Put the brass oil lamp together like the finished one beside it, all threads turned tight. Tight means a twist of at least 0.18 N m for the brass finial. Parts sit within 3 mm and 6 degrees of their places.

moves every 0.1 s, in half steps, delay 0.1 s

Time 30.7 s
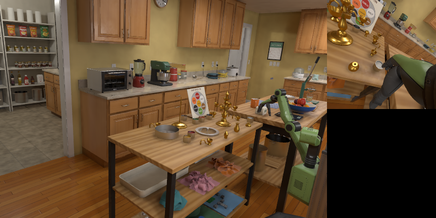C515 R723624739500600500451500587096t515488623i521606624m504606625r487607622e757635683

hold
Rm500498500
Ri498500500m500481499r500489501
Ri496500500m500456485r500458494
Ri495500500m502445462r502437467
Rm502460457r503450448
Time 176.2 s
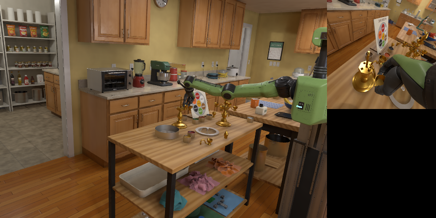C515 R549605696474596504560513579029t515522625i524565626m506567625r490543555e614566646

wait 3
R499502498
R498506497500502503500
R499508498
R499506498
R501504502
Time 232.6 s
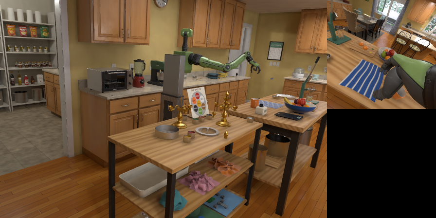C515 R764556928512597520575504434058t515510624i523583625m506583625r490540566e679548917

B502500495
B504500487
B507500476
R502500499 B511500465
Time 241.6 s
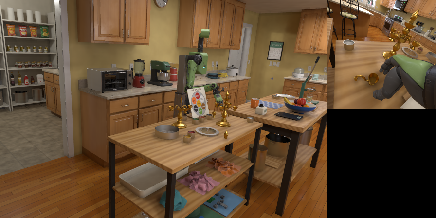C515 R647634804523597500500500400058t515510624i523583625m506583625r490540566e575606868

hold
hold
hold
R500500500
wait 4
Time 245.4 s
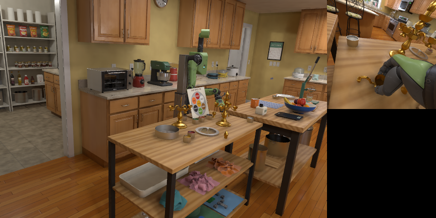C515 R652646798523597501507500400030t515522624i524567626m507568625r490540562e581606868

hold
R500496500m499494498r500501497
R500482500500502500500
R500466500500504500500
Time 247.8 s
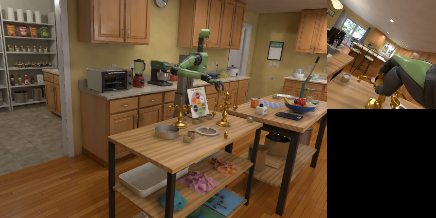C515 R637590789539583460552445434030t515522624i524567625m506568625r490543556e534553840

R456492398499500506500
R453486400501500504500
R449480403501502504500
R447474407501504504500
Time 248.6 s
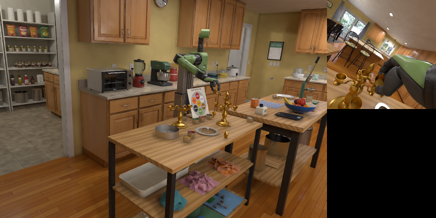C515 R616581749533586461553449432030t515522624i524567625m506568625r490543556e539526832

R436444428506504501500
R432440433506504501500
R430434440508506501500
R428434447510506500500
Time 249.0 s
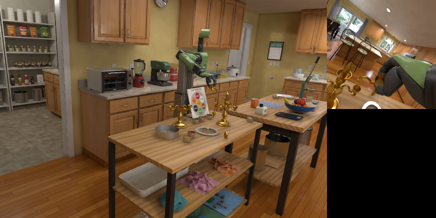C515 R603570734531588464552453429030t515522624i524567625m506568625r490543556e544517830

R423432458512506499500
R418432467514508499500
R414430479517508500500
R411436495522510499500
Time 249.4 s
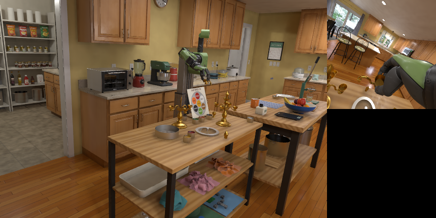C515 R587556726530591471548459422030t515522624i524567625m506568625r490543556e550512829

R417450510522510499500
R430464517520508500500
R458482514513506500500
hold
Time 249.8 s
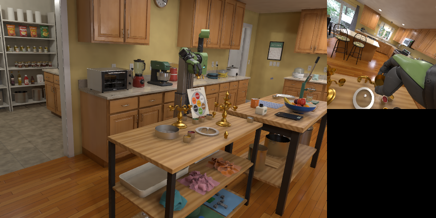C515 R571547728530594483543471415030t515522624i524567625m505568625r490543556e554512827

R498498501
hold
hold
B500500504
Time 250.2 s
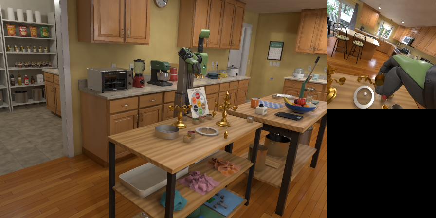C515 R570547728530594484543472414030t515522624i524567625m505568625r490543556e555512827

B500500511
B500500520
B500500528
R506500501 B500500536
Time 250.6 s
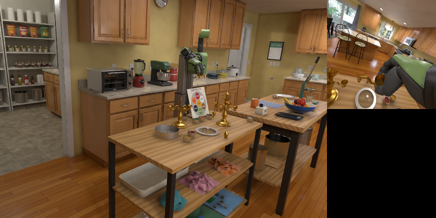C515 R578547727530594485546472416030t515522624i524567625m505568625r490543556e558512826

R506500501 B500500543
B500500550
R504498502 B500500556
B500500563
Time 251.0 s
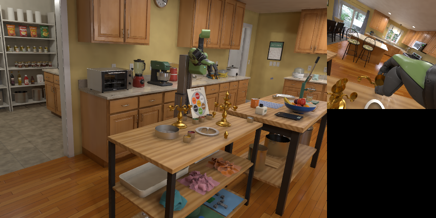C515 R607547727532594489556472422030t515522624i524567625m505568625r490543556e573512822

R504498502 B500500568
Rm501493497 B500500573
R502498503 B500500577
B500500581
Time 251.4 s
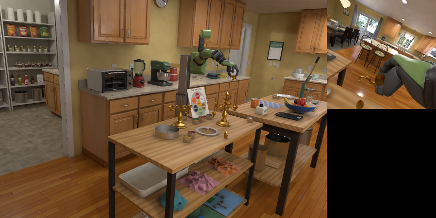C515 R657547735533594497572472437030t515522624i524566625m506567625r490543556e605512821

B500500584
B500500587
B500500588
R500498503499500498500 B500500589
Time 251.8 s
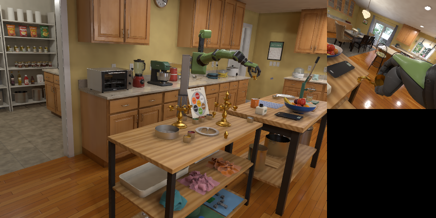C515 R701547754533594504584472454030t515522624i524566625m507567625r490543556e628512825

R500498503 B500500588
B500500588
R500496503500500500500 B500500586
Rt502514498i499493498 B500500584
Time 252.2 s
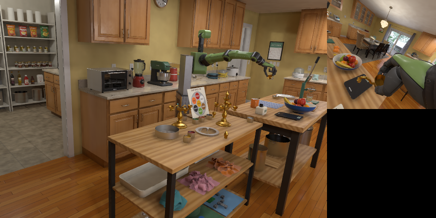C515 R747547786532594512593471477030t515522624i524566625m507567625r490543556e658512837

R498498501 B500500580
B500500576
B500500572
B500500567
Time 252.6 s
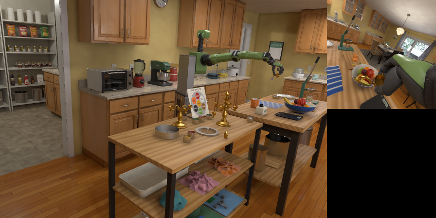C515 R780547825528594519596472498030t516522625i524566625m507567625r490543556e682512854

R497498500 B500500561
B500500554
B500500548
R498498497 B500500541
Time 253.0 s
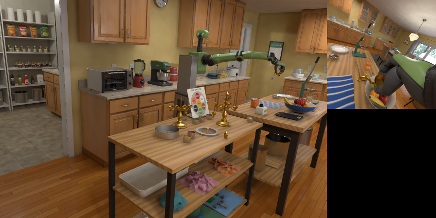C515 R799547861524594524595472516030t516522625i524566625m507567625r490543556e700512875

B500500533
B500500525
R498498497 B500500517
R496498495 B500500509
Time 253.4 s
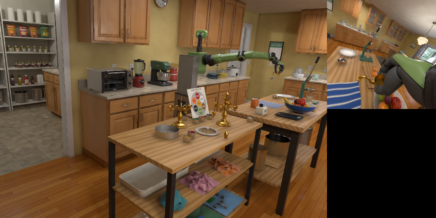C515 R805547876522594525593472523030t516522625i524566625m507567625r490543556e705512882

hold
hold
hold
hold
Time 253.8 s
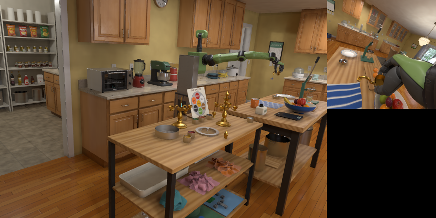C515 R806547878522594526593471524030t516522625i524566625m507567625r490543556e706512884

hold
B499500500
Rt501514497m499494498 B497500500
B493500500
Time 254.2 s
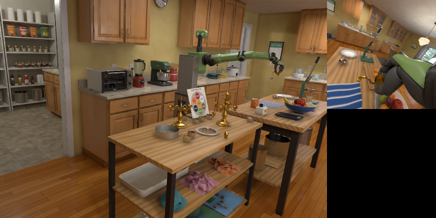C515 R806547878522594526593472524030t516522625i524566625m507567625r490543556e706512883

B489500501
B485500501
B481500501
B478500500
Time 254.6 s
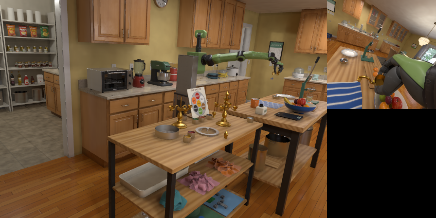C515 R802547875522594526593472524030t516522625i524566625m506567625r490543556e703512881

B474500501
B471500501
B467500501
B464500501
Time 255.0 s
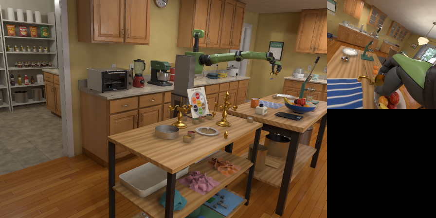C515 R794547868522594526593472524030t516522625i524566625m506567625r490543556e695512875

B460500501
B457500501
B454500501
B452500502
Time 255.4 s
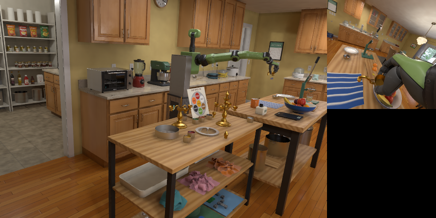C515 R781547858522594526593472524030t516522625i524566625m506567625r490543556e683512864

B448500502
B445500502
B442500502
B440500502
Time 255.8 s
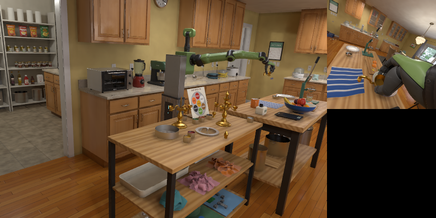C515 R765547845522594526593472525030t516522625i524566625m506567625r490543556e668512851

B438500502
B435500502
B433500502
B431500502
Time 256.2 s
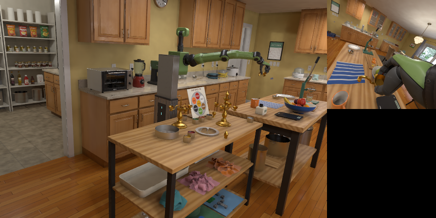C515 R746547829522594526592472525030t516522625i524566625m506567625r490543556e649512835

B429500503
B428500503
Rt500514497m500495499 B426500503
B424500502
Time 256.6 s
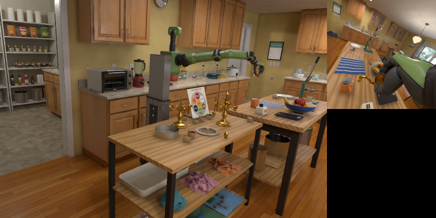C515 R724547811522594526592471526030t516522625i524566625m506567625r490543556e627512817

B423500503
B422500503
B421500503
B420500502
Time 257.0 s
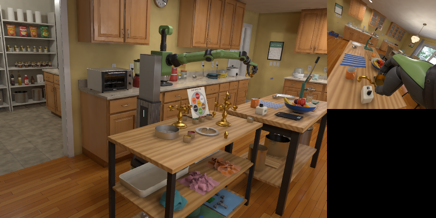C515 R701547791522594526592471526030t515522625i524566625m506568625r490543556e604512796

B420500503
B420500503
B419499503
B419500502
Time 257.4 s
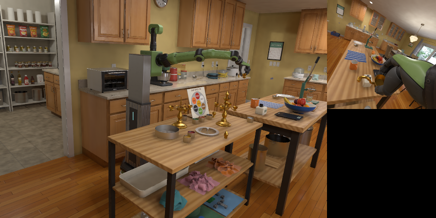C515 R677547770521594527592471527030t515522625i524566625m506568625r490543556e580512775

B419500501
B420500501
B420499504
B420499503
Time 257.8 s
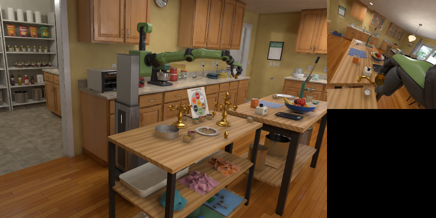C515 R652547749521594527592471528030t515522625i524566625m506568625r490543556e556512753

B421500502
B423500500
B424500501
B424500503
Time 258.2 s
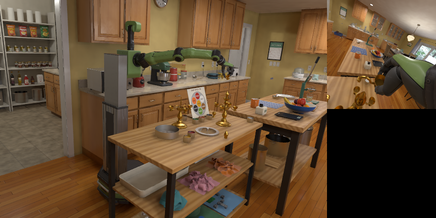C515 R629547728521594527592471528030t515522625i524566625m506568625r490543556e532512732

B426500503
B428500503
B430500502
B432500502
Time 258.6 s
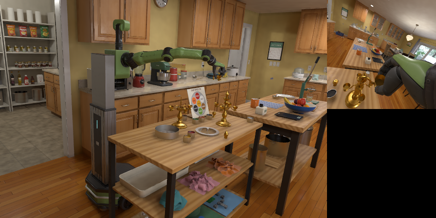C515 R607547709521594527591471529030t515522625i524566625m506568625r490543556e510512712

B434500502
B436500502
B439500502
B441500502
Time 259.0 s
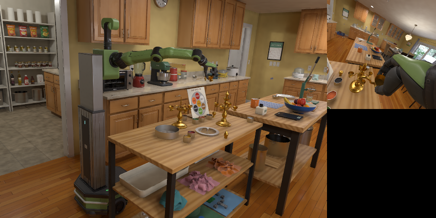C515 R588547691521594527591471529030t515522625i524566625m506568625r490543556e491512693

B443500502
B446500502
B449500502
B452500502
